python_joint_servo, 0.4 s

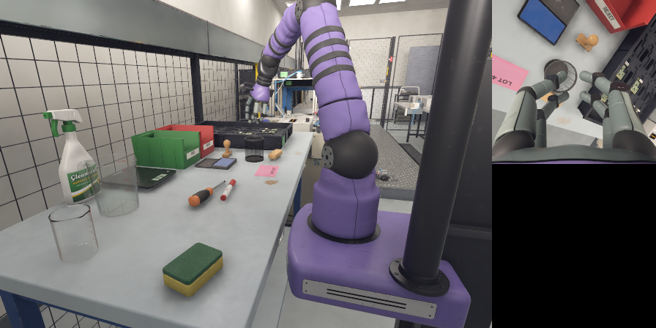R joints 58 24 0 87 15 51 -15, 411 -473 177, 34 -17 -93, 57 -75 34, 18, tips 18 -17 147, 18 16 146, -18 17 146, -18 -16 146. Torso joints 523. Camera 104 611 339, 29 -91 -30, -96 -29 -2
arm.servo_j([1.016, 0.421, 0.001, 1.522, 0.257, 0.885, -0.261])
arm.gripper.move(0.018)
arm.move_thumb(0.018, -0.017, 0.147)
arm.move_index(0.018, 0.016, 0.146)
arm.move_middle(-0.018, 0.017, 0.146)
arm.move_ring(-0.018, -0.016, 0.146)
torso.move(0.523)

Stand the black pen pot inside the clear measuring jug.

arm.servo_j([0.918, 0.496, -0.044, 1.486, 0.097, 0.819, -0.242])
arm.gripper.move(0.020)
arm.move_thumb(0.018, -0.018, 0.147)
arm.move_index(0.018, 0.018, 0.146)
arm.move_middle(-0.018, 0.018, 0.146)
arm.move_ring(-0.018, -0.018, 0.146)
